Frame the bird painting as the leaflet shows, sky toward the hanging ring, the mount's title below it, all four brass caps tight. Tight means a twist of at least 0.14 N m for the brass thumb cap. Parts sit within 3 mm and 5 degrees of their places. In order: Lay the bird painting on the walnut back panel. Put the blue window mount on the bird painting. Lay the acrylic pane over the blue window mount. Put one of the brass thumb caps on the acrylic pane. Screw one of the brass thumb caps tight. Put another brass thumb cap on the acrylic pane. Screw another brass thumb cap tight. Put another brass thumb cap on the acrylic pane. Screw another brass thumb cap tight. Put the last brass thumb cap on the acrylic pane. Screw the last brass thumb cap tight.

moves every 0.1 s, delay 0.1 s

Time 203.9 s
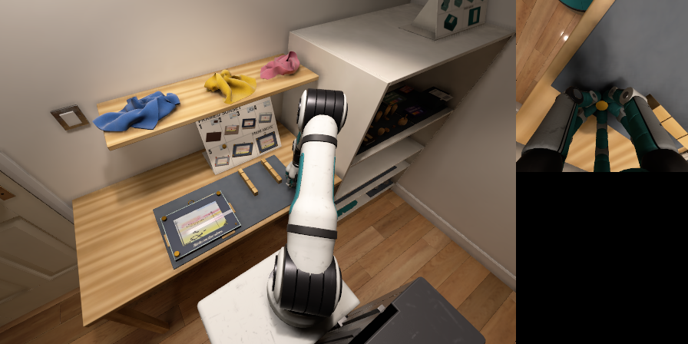C550 R548723415500600500465500593016t500484646i515495646m510513646r490513647l484495646e538577356 E468550

R500494499
R499489498500499500500
R496482496500494500500
R490477492500488500500
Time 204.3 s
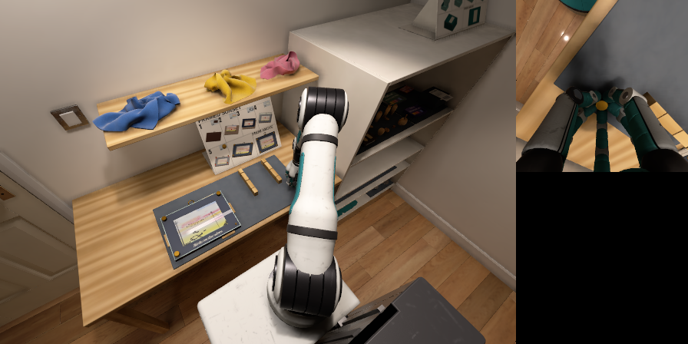C550 R547718414500600500461500592016t500484647i515495646m509513646r490513647l484495646e537574354 E468550

R480479483500476500500
R470484475500463500500
R463489470500454500500
R459493467499449500500t500508496i490504495m494491495r507490494l509504495
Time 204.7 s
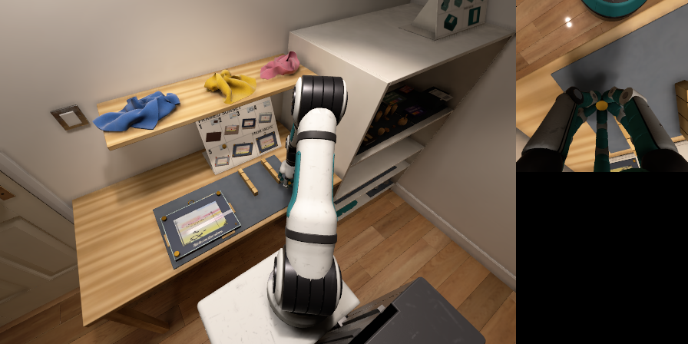C550 R535711405500600500420500560016t500484647i515495646m509513646r490513647l484495646e531564348 E468550

R457496466499446500500i489504494m493490494r508489493l511504494
R457497466500445501500t500509496
R458497465500445501500
R458497465499445500500
